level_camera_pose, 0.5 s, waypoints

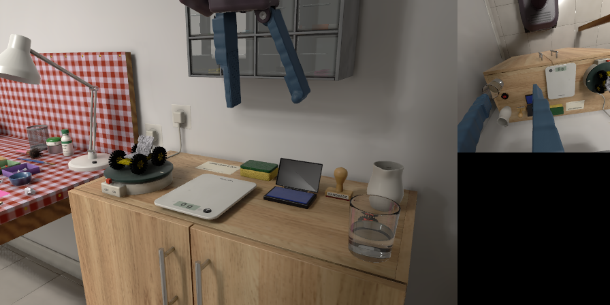R 12 76 569, 6 99 11, -87 0 50, 102. Camera 343, 0 29 96, 100 2 0
R503519392506599511413500550102

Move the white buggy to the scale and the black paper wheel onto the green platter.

R483526414513594530412497548093
